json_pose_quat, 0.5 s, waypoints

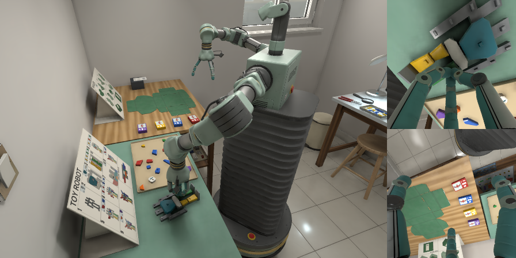R 442 -102 309, 0 0 -100, 0 100 0, 142, tips 0 -82 147, 71 41 147, -71 41 147. L 174 560 35, 1 1 -100, 45 89 1, 0, tips 0 4 146, 6 -4 146, -5 -4 146. Base. Camera -230 1049 748, 47 -70 -54, -83 -55 -1
{"right": {"position": [0.442, -0.102, 0.309], "rotation": [0.002, -0.001, -1.000, 0.000], "gripper": 0.142, "thumb": [0.000, -0.082, 0.147], "index": [0.071, 0.041, 0.147], "middle": [-0.071, 0.041, 0.147]}, "left": {"position": [0.174, 0.560, 0.035], "rotation": [0.002, 0.230, 0.973, 0.003], "gripper": 0.000, "thumb": [0.000, 0.004, 0.146], "index": [0.006, -0.004, 0.146], "middle": [-0.005, -0.004, 0.146]}, "base": [0.000, 0.000, 0.000]}

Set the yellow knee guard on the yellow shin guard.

{"right": {"position": [0.441, -0.102, 0.310], "rotation": [0.002, -0.001, -1.000, 0.001]}, "left": {"position": [0.172, 0.560, 0.068], "rotation": [0.000, 0.231, 0.973, 0.002], "gripper": 0.044, "thumb": [0.000, -0.024, 0.125], "index": [-0.027, 0.016, 0.114], "middle": [0.029, 0.017, 0.113]}}
